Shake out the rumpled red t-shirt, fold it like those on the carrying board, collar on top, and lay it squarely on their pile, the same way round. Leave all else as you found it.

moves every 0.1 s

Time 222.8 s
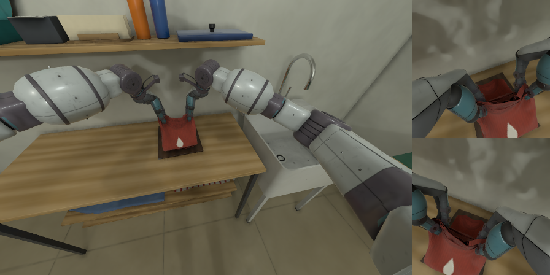C542 R479605405477592469476526594001t520542654i530563655m506564654e595574340 L446604396534592484524475406000t521457654i530436655m505438654e370545284

R496510512497500499500 L497511513497500499500
R497510513497500499500 L497511513496499500500
R497511513497500499500 L497510513496499500500e512501511
R497512513496500499500 L497511513497500499500e511502510
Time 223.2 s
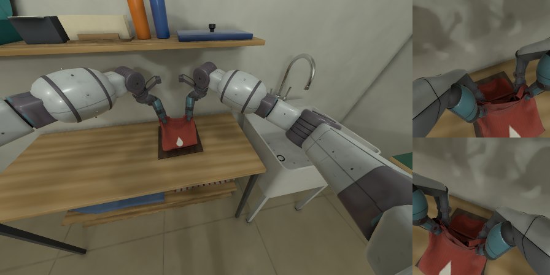C542 R477610411479591463477532592001t520542654i530563655m506564654e589575341 L445609402536591478524468408000t521457654i530436655m505438654e375547289

R497511513496500499500 L496511513497500499500
R496511512497500499500 L497512512497500499500
R497511512497500499500 L497511511497500499500
R497511511497501499500 L497511511497500500500
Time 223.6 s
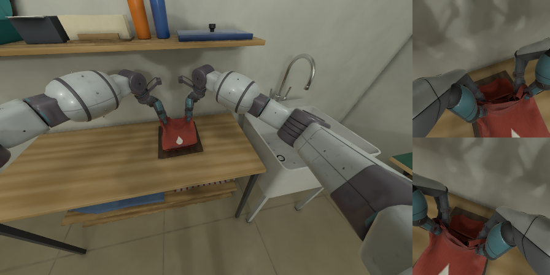C542 R476615416480589458477537590001t520542654i530563655m506564654e583575343 L443614407537589473523463410000t521457654i530436655m505438654e380549293

R498511511497501499500 L496511511497500500500
R497512511497500499500 L498511511497500499500
R497511511497500499500 L497512510497500500500
R496510510497500499500e487497502 L497512510497500500500
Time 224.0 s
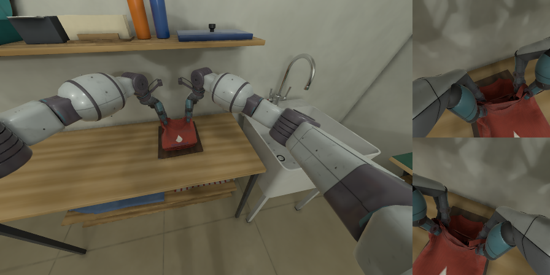C542 R474620420481587454478542588001t520542654i530563655m506564654e576576344 L442619412538587469522459412000t521457654i530436655m505438654e386552297

R498510509498500499500e488497503 L497510509497499499500
R498510508498500499500e488499502 L498509508497500499500
R498510507497500499500e487499502 L498509508497500500500
R498509507497500499500 L499509508497500500500
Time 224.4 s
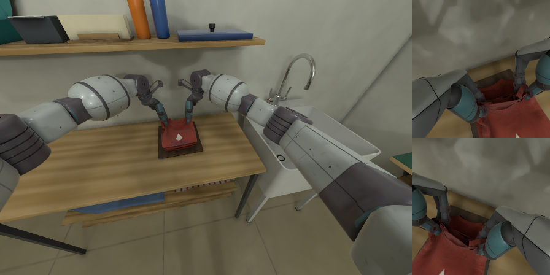C542 R474624423483585450478546586001t520542654i530563655m506564654e570574345 L441623415539585465522455414000t521457654i530436655m505438654e392555301

R498508507498500500500 L498508507497500500500
R498507507498500500500 L499507506498500500500
R499506506498500499500 L499506505498500500500
R498505504 L499506504
